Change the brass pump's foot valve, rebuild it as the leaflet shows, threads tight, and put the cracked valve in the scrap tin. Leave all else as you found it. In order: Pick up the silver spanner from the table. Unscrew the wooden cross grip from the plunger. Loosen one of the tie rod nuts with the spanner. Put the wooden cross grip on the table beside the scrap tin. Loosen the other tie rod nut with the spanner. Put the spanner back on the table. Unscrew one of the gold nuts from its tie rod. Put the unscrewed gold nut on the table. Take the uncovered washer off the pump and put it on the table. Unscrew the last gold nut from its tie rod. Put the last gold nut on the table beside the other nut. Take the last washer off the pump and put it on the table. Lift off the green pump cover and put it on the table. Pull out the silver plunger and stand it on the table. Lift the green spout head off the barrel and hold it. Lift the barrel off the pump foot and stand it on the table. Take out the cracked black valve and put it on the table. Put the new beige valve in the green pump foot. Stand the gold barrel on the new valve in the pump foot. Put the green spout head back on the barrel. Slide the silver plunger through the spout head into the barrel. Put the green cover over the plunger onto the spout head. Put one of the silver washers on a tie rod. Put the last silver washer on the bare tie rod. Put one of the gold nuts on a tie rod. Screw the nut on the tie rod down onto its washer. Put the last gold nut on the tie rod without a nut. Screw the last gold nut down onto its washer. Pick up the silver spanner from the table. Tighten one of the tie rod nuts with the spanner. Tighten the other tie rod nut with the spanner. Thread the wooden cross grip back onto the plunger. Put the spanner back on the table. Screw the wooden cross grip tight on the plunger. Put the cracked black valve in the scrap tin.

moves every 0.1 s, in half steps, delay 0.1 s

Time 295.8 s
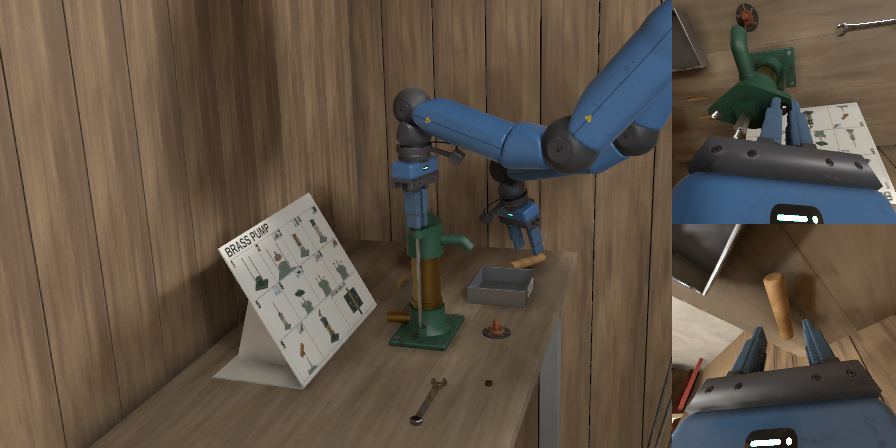C516 R610667744529594519444500583051e651586685 L533619648500600500428500430012e594573598

L499500498500616500500
L499500498500616500500
L499500498501616502500
L499500498499614503500
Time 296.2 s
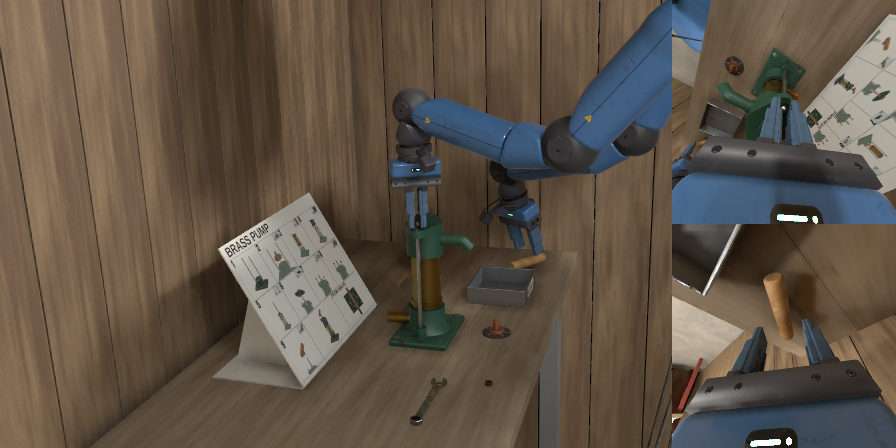C516 R610667744529594519444500583051e651586685 L533619648501600501401501510012e594573598

L499500498498614501500
L499500498500616500500
L499500498500616500500
L499500498500614500500
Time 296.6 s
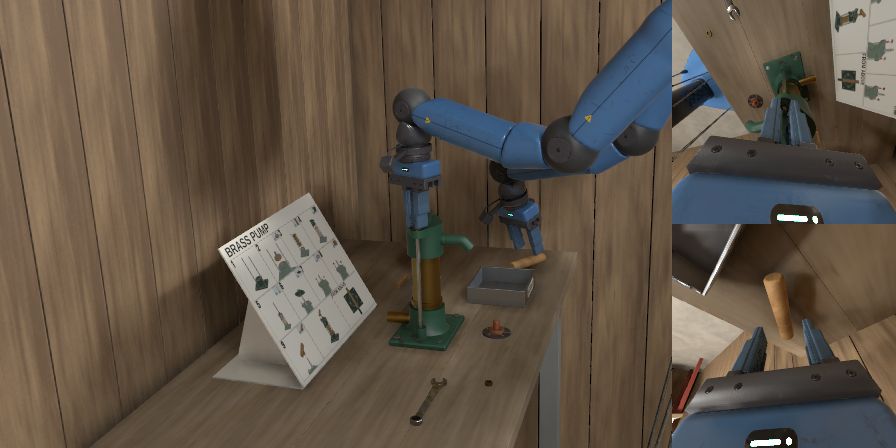C516 R610667744529594519444500583051e651586685 L533619648501600500444500583012e594573598

L499500498500614500500
L499500498500614500500
L499500498501608502509
L499500498501568502500
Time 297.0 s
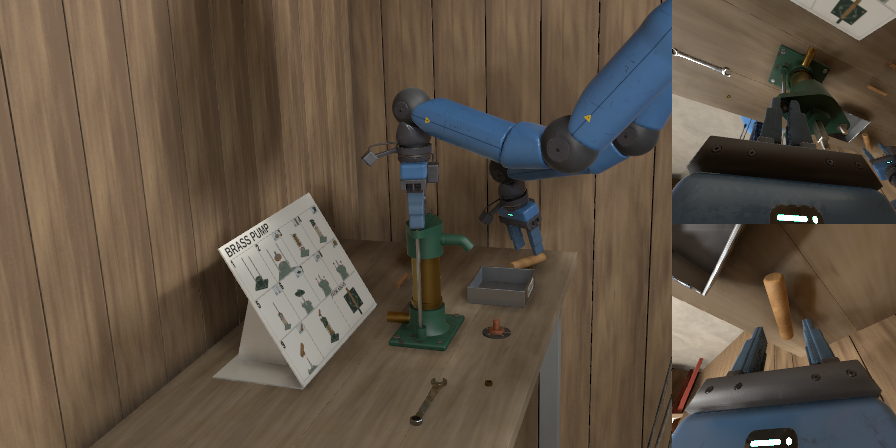C516 R610667744529594519444500583051e651586685 L533619647501600500526500597012e594573598

hold
hold
L500500500500492500500
L501500502500454500500
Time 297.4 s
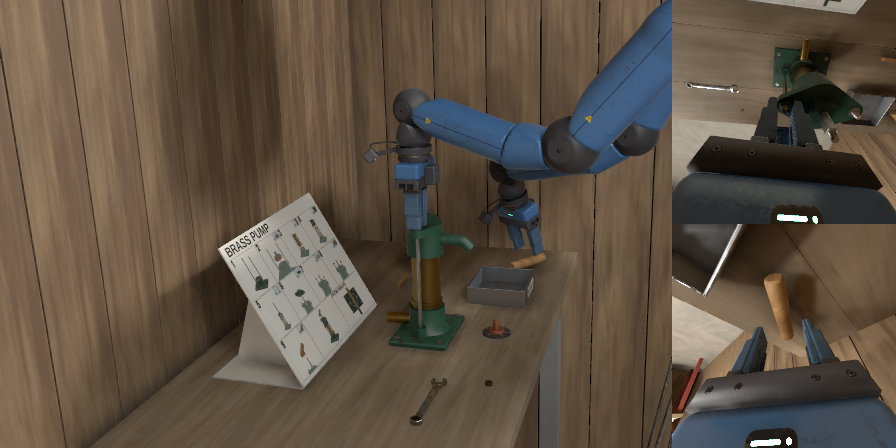C516 R609667744529594519444500583051e651586685 L532619647500600500544500590021e594573598

L501498502500412500500
L502498499500394500500
L502500499500390500500
L500500500500388500500
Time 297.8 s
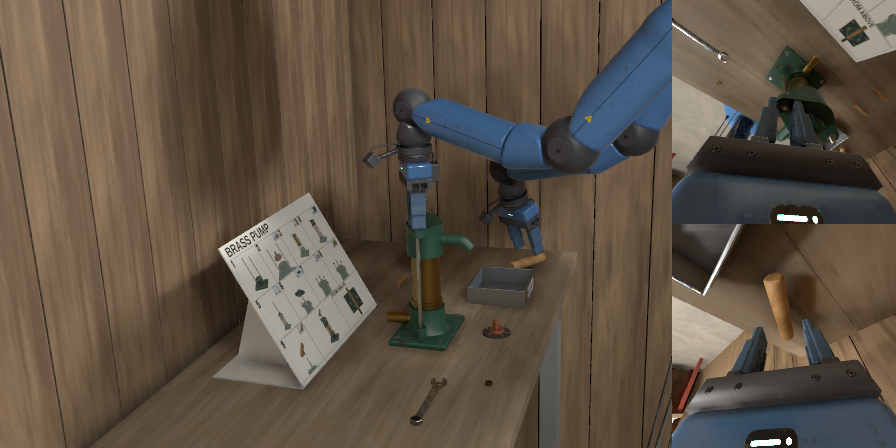C516 R609667744529594519444500583051e651586685 L533619647500600500481500598021e594573598

L500500500500390500500
L500498500500390500500
L500500500500390500500
L500500500500390500500
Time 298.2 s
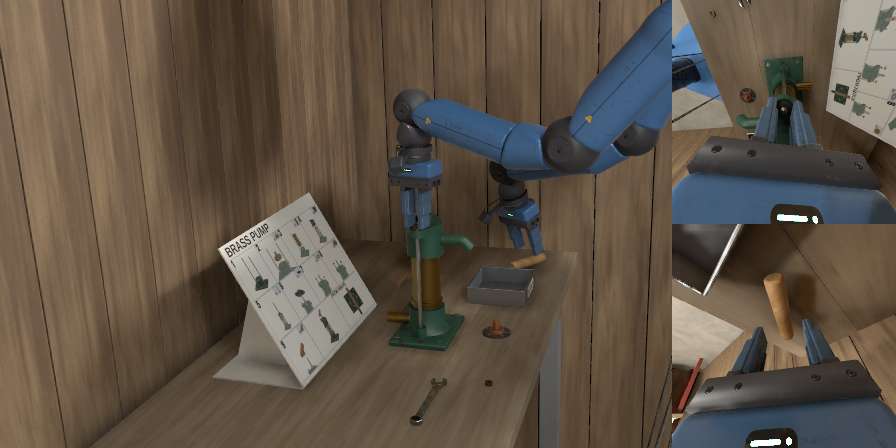C516 R609667744529594519444500583051e651586685 L532619647500600500414500551021e594573598

L502500499500390500500
L502498499500390500500
L500498500500388500500
L500498500502388499500
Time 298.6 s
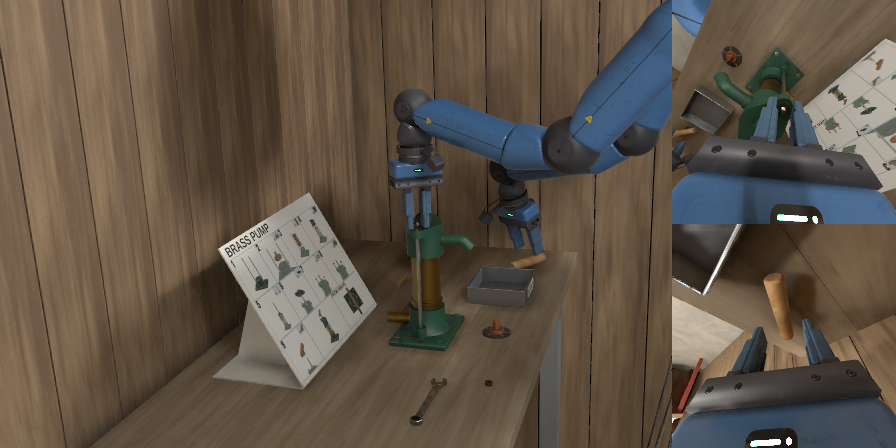C516 R609667744529594519444500583051e651586685 L533619647500600500404500471021e594573598

L500500500502390499500
L500500500500390500500
L500500500500390500500
L500498500500390500500
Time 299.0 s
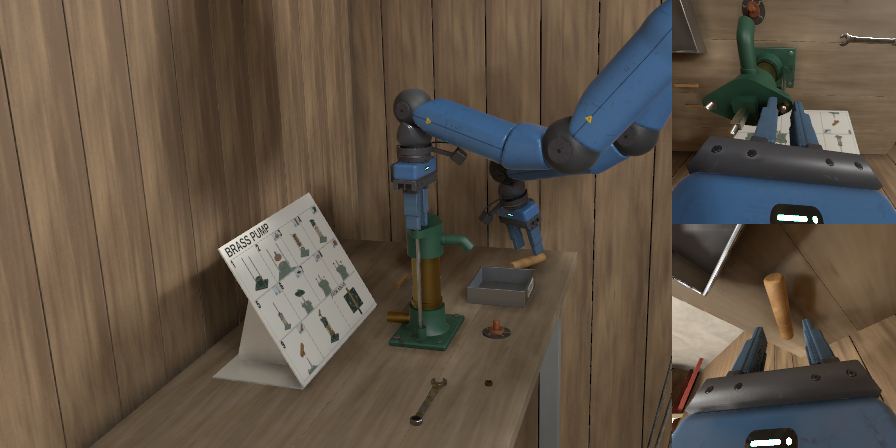C516 R609667744529594519444500583051e651586685 L532620647500600500458500409021e594573598

L502498499500390500500
L502500499500390500500
L500500500500398500486
L500500500500436500500
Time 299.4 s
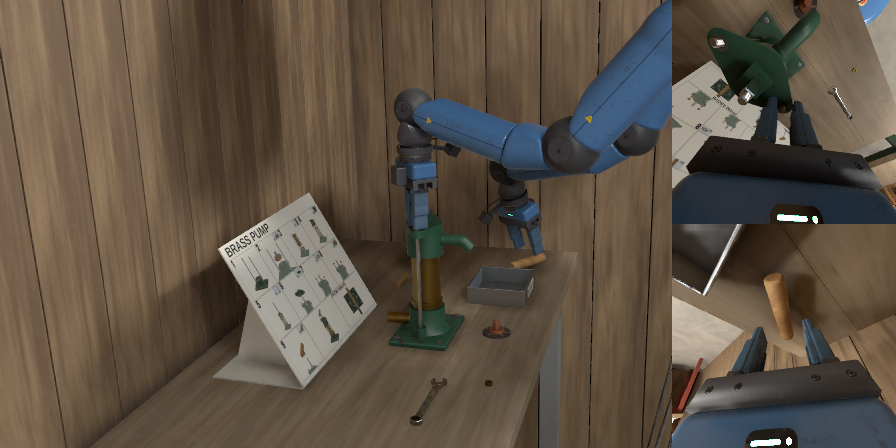C516 R609667744529594519444500583051e651586685 L533620647500600500538500408021e594573598

L500500500500478500500
L500500500500496500500
hold
hold
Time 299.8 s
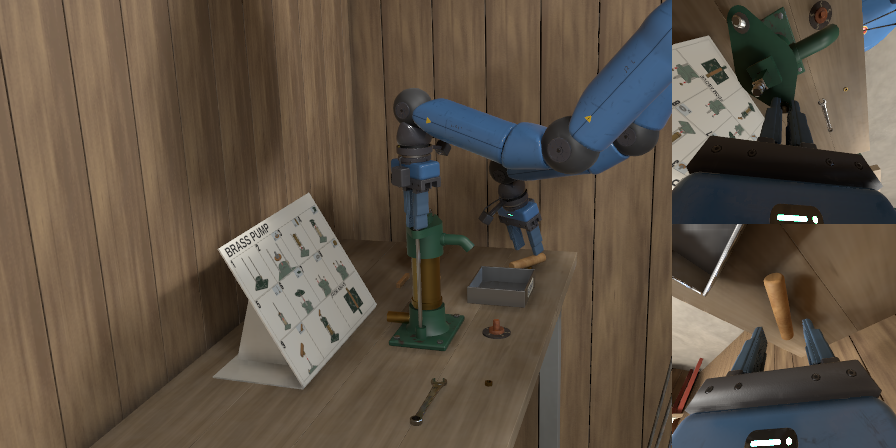C516 R609667744529594519444500583051e651586685 L533620647500600500555500417012e594573598

L500498500
L500498500500500500495
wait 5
L499496498
hold
hold
L500496500500546500500
L500496500502590499500
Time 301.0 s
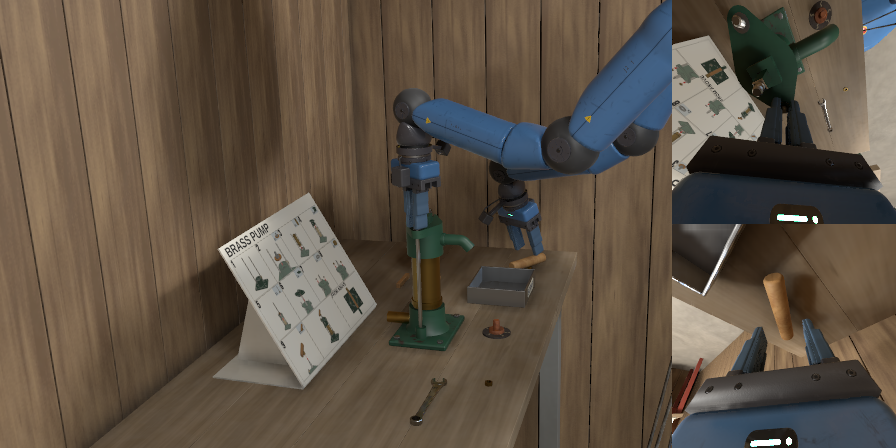C516 R609667744529594519444500583051e651586685 L533620647500600500555500417012e594573598

L500496500502604499500
L501496497500604500500
L501498497501604502500
L501498497500604500500
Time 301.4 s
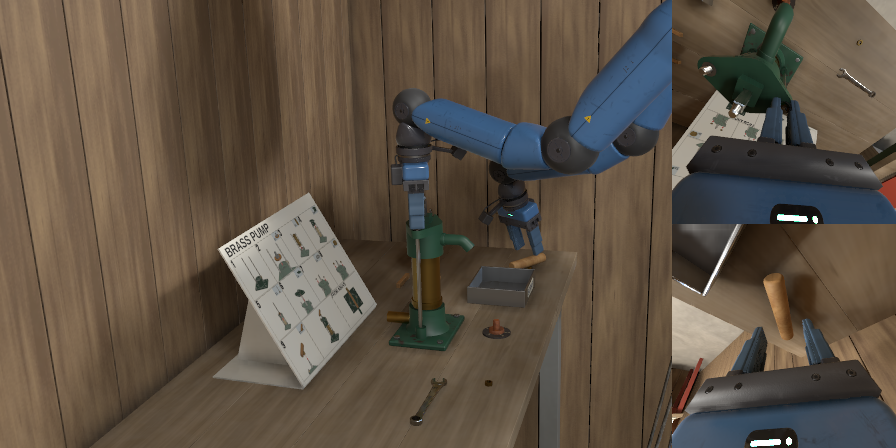C516 R609667744529594519444500583051e651586685 L532620648500600500486500401012e594573598

L501498497500606500500
L501498497500606500500
L501498497500604500500
L501498497500604500500
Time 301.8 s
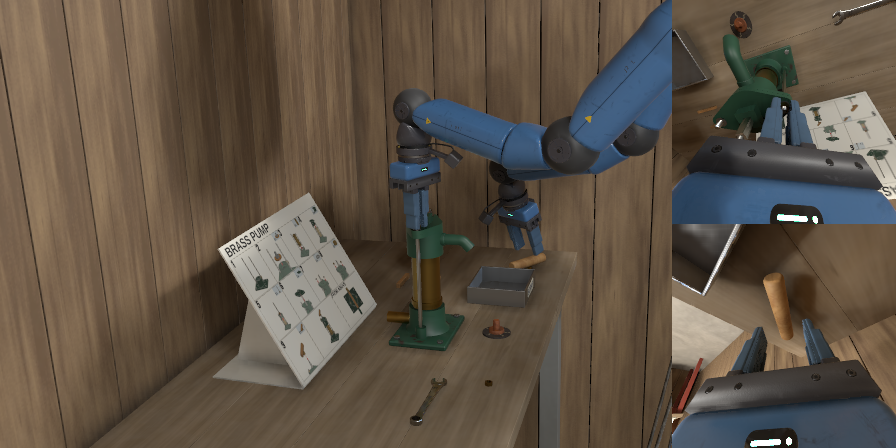C516 R609667744529594519444500583051e651586685 L533620648500600500419500441012e594573598

L501498497500606500500
L499498498500606500500
L499498496500606500500
L499498496500606500500
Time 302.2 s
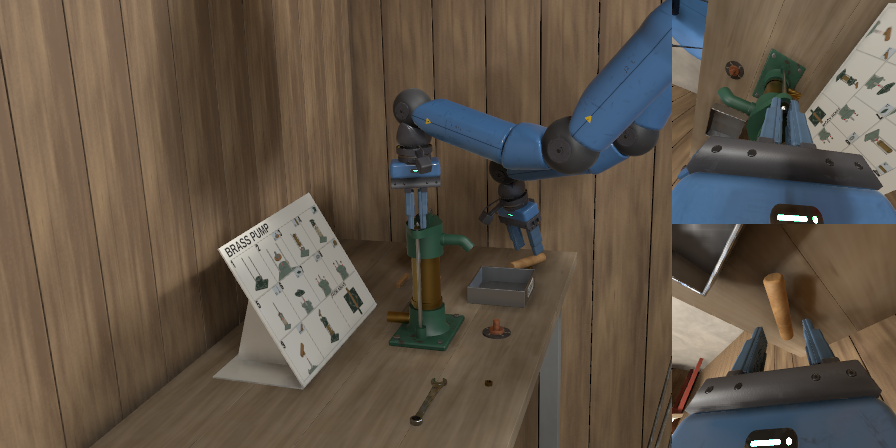C516 R609667744529594519444500583051e651586685 L533620648500600500401500517012e594573598

L499498496500604500500
L499498496501604502500
L499498496501606502500
L499498496498598501500
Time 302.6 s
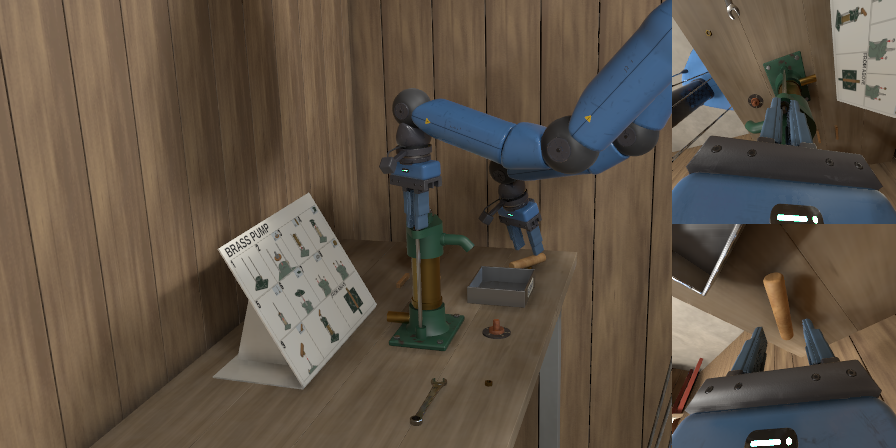C516 R610667745529594519444500583051e651586685 L533620648501600500443500582012e594573598

L499498498498560501500
hold
L499498498501504502500
hold
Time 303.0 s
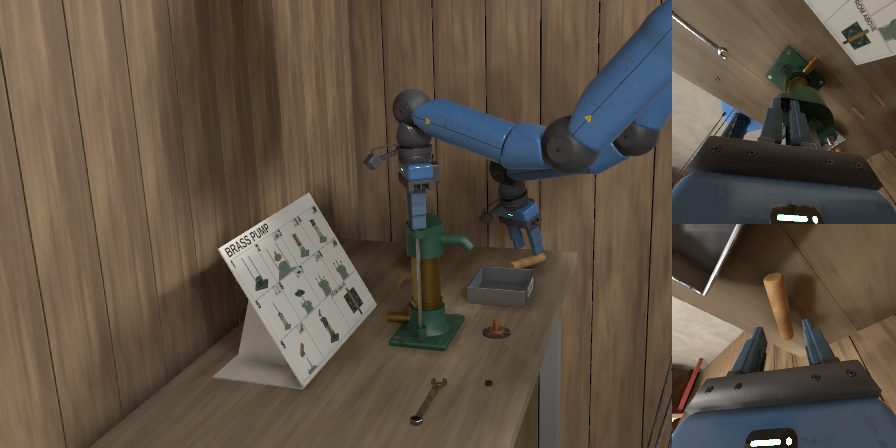C516 R609667744529594519444500583051e651586685 L533620648501600500487500599012e594573598

hold
L499498498500498500514
hold
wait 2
L499498498
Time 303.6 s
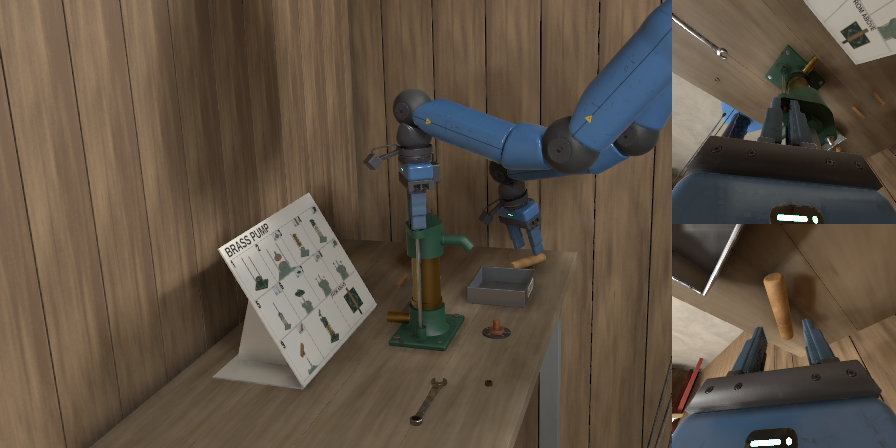C516 R609667744529594519444500583051e651586685 L533620647500600500487500599016e594573598

hold
L500498500
L500486500
L502474499500500500504
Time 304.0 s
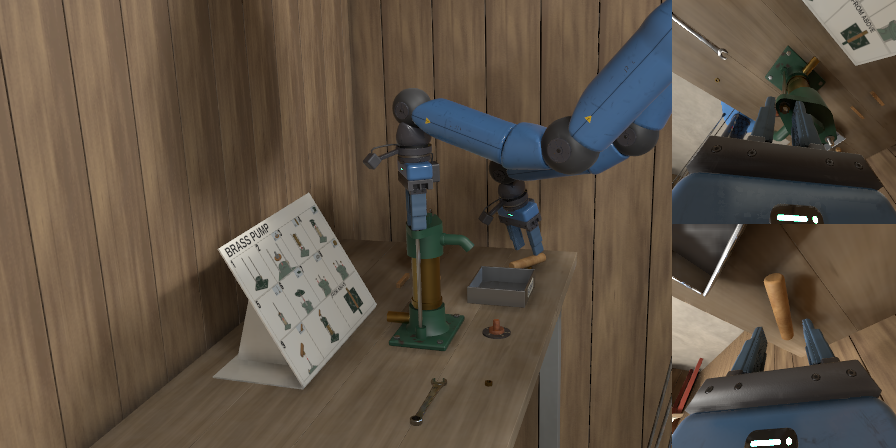C516 R609667744529594519444500583051e651586685 L532619647500600500487500599026e594573598

L503468497500496500500
L505472491501490502500
L510480477506470504500
L519492460509448505500
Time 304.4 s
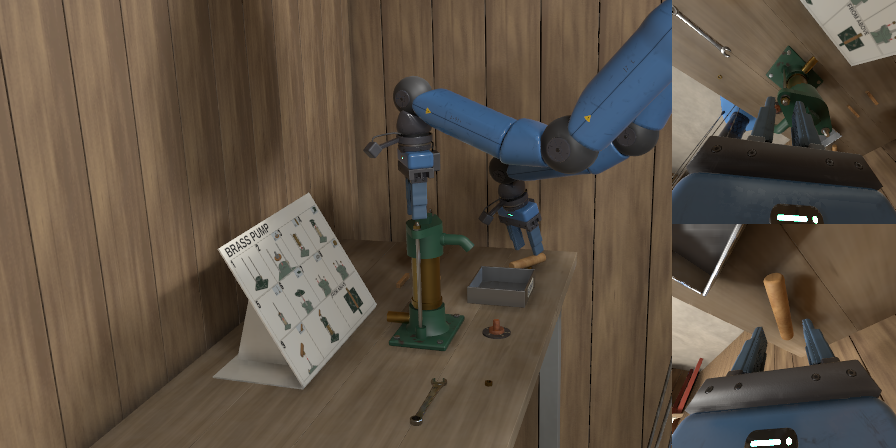C516 R609667744529594519444500583051e651586685 L533613647500600501484499599026e594573598

L526514447508426503500
L530534441506410500500
L528552441505404496500
L527560444504402494500
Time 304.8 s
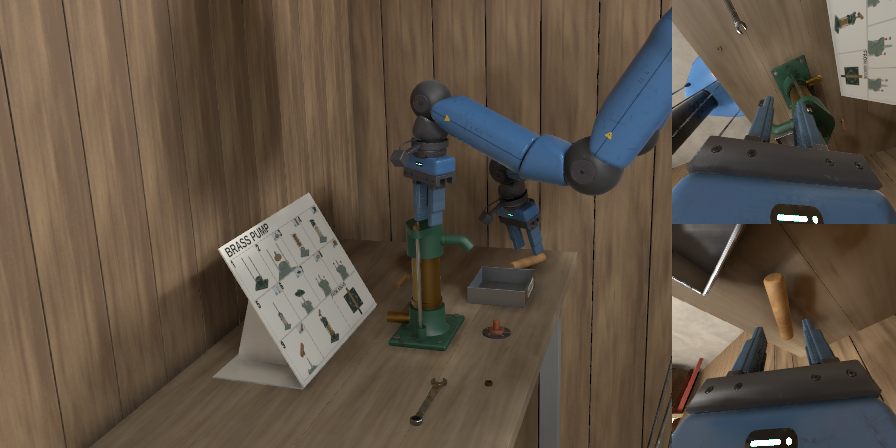C516 R609667744529594519444500583051e651586685 L538616636495600505436493577030e602582588

L527566448502402495500
L525566449501402493500
L525566449501402493500
L527566448502402495500
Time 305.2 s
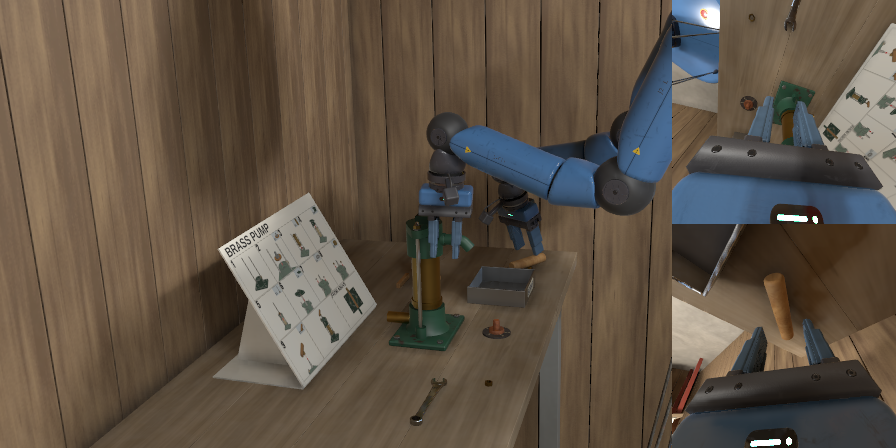C516 R609667744529594519444500583051e651586685 L544630624496600504401496513030e612588579

L527568448500402496500
L527568448500402496500
L528566450500402496500
L528566450500402496500
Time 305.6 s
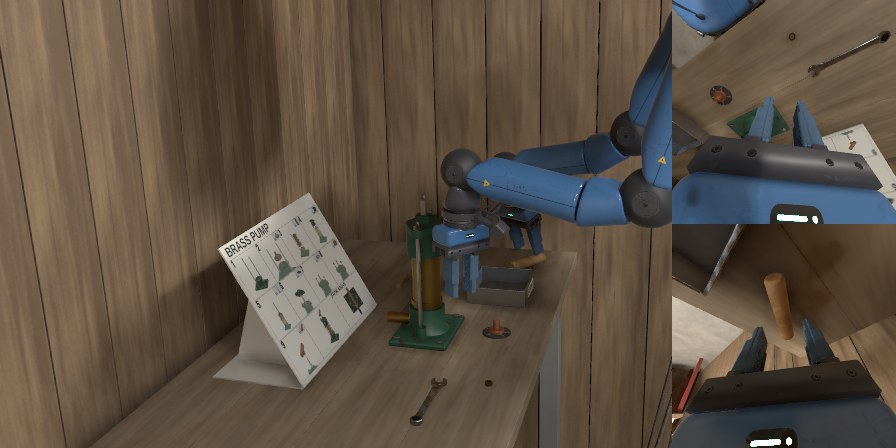C516 R609667744529594519444500583051e651586685 L549645613497600503418500442030e620591572

L526568451499404496500
L526568451499406496500
L523562456499418498500
L519556467499434498500
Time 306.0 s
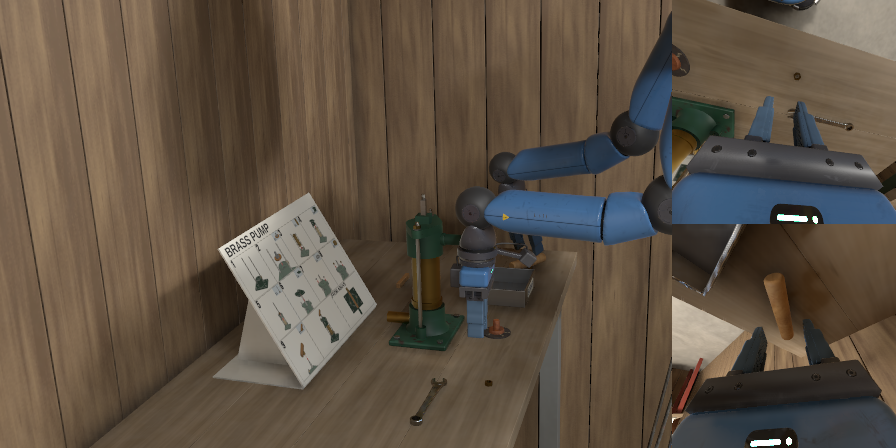C516 R609667744529594519444500583051e651586685 L555660602499600501478501402030e627593567

L513546478499456498500
L506536489498476501500
L502530495498490501500
L502526499
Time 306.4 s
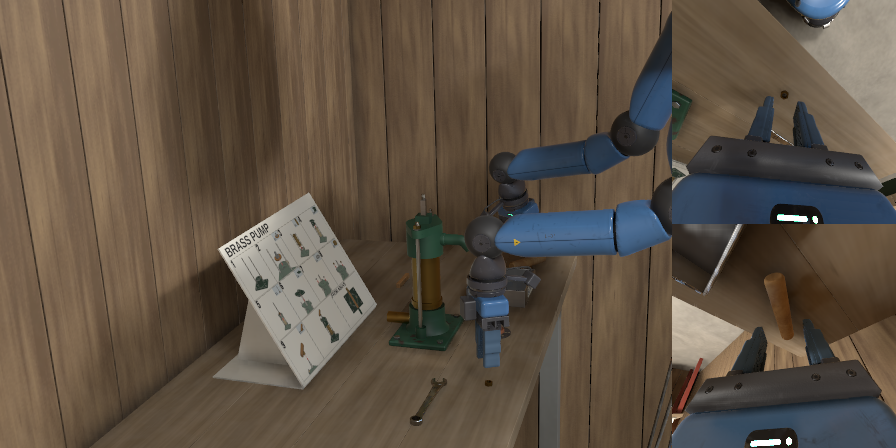C516 R609667744529594519444500583051e651586685 L558671597500600500514500401030e629593566

L500514500
hold
hold
hold
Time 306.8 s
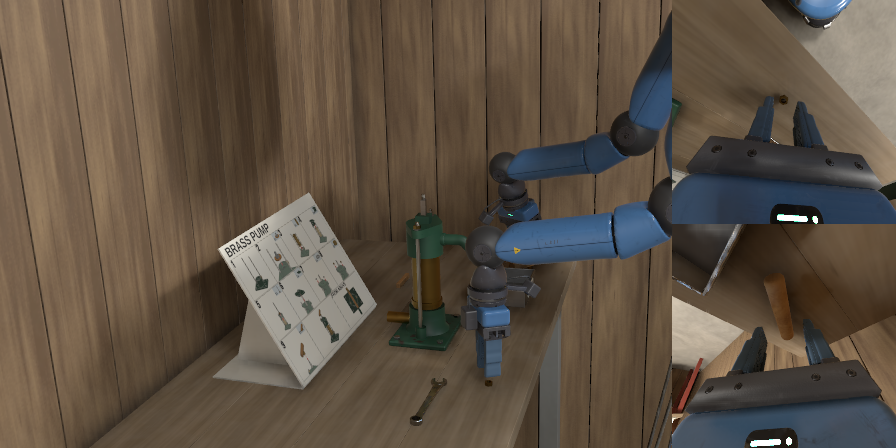C516 R609667744529594519444500583051e651586685 L558674597500600500515500401030e629593566

hold
L498514501
L496528501
L498530501
L500524500
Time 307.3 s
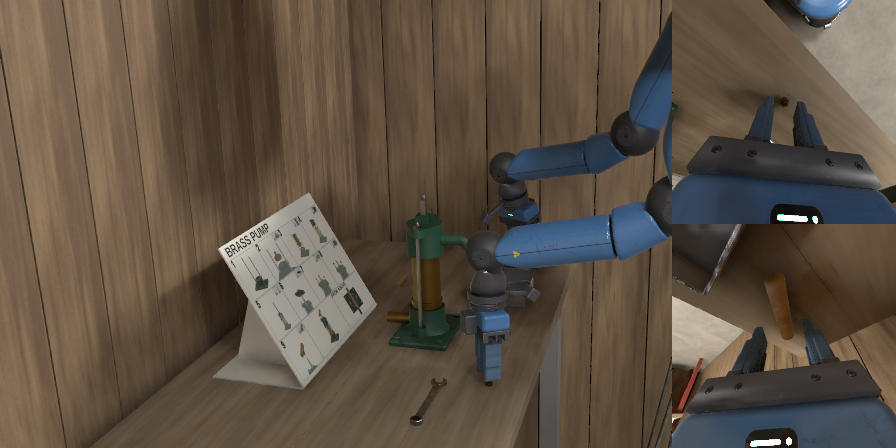C516 R610667744529594519444500583051e651586685 L558677597500600500515500401030e627593567

L500514500
hold
hold
L500500500502500499470
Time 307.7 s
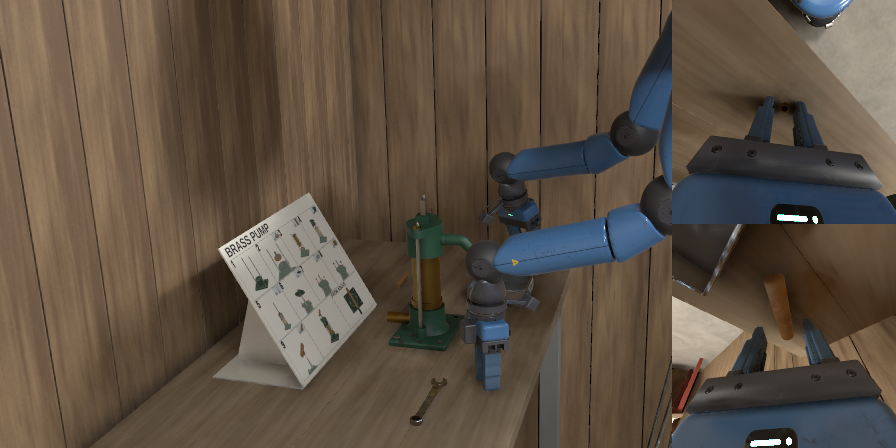C516 R609667744529594519444500583051e651586685 L558681597500600500515500401030e626593567

hold
hold
L502498499
hold
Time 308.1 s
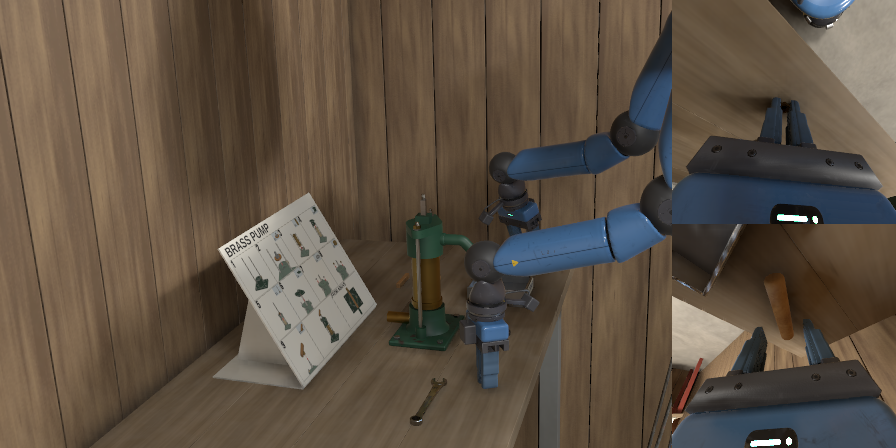C516 R609667744529594519444500583051e651586685 L558681597500600501515500401012e626593567

hold
hold
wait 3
L498502501
hold
